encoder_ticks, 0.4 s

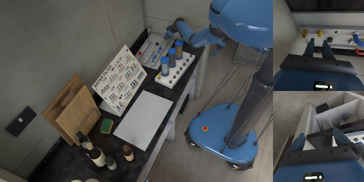R joints -26 -17 127 0 -92 0, 356 -82 868, 27 13 -95, -43 90 0, 94. L joints -14 36 48 -24 -57 45, 736 130 843, 52 22 -82, -39 92 0, 30. Torso joints 705. Base. Camera -513 856 1988, 59 -17 -79, -44 -89 -13
1753,1850,3487,2047,1004,2050,94,1889,2460,2589,1777,1395,2564,30,705,0,0,2048

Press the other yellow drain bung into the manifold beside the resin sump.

1753,1851,3487,2047,1004,2050,94,1890,2465,2570,1774,1408,2568,30,705,0,0,2048
